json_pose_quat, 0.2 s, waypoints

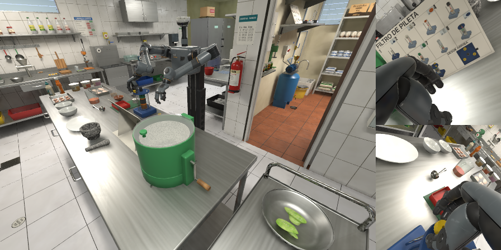R 654 -12 239, -1 0 -100, 42 -91 0, 34, tips 17 21 123, 26 72 124, 6 72 124, -13 40 66. L 573 256 195, 0 -1 -100, -99 -17 1, 43, tips 16 -17 123, 26 -77 125, 6 -77 125, -13 -40 66. Base. Camera 1234 1223 656, -60 -61 -51, -70 71 -3
{"right": {"position": [0.654, -0.012, 0.239], "rotation": [0.001, -0.977, -0.213, 0.006], "gripper": 0.034, "thumb": [0.017, 0.021, 0.123], "index": [0.026, 0.072, 0.124], "middle": [0.006, 0.072, 0.124], "ring": [-0.013, 0.040, 0.066]}, "left": {"position": [0.573, 0.256, 0.195], "rotation": [0.005, 0.765, -0.644, 0.001], "gripper": 0.043, "thumb": [0.016, -0.017, 0.123], "index": [0.026, -0.077, 0.125], "middle": [0.006, -0.077, 0.125], "ring": [-0.013, -0.040, 0.066]}, "base": [0.000, 0.000, 0.000]}

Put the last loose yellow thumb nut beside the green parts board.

{"right": {"position": [0.641, -0.020, 0.239], "rotation": [0.002, -0.977, -0.213, 0.005], "gripper": 0.035, "index": [0.026, 0.073, 0.124], "middle": [0.006, 0.073, 0.124]}, "left": {"position": [0.574, 0.253, 0.196], "rotation": [0.004, 0.765, -0.644, 0.001], "thumb": [0.017, -0.017, 0.123], "middle": [0.006, -0.076, 0.125]}}
